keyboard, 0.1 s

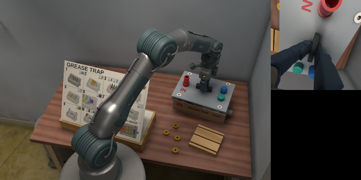R 284 1044 1015, 0 100 1, 43 -1 90, 13. Base. Camera 1197, -4 72 69, 100 6 0

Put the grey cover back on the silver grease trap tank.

> f2 x13
